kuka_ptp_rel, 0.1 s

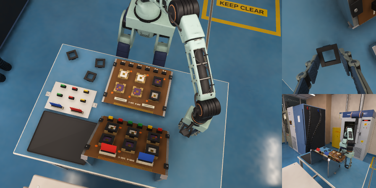R joints -30 55 -2 58 2 66 44, 602 318 918, 1 1 -100, -28 -96 -1, 51. Torso joints 355. Base. Camera 925 97 1918, -40 -2 -91, -22 97 7

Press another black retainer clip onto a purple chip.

PTP_REL {A1 0.04, A2 -4.50, A3 0.23, A4 7.95, A5 -0.32, A6 -3.44, A7 -1.31}
GRIP(41.9)
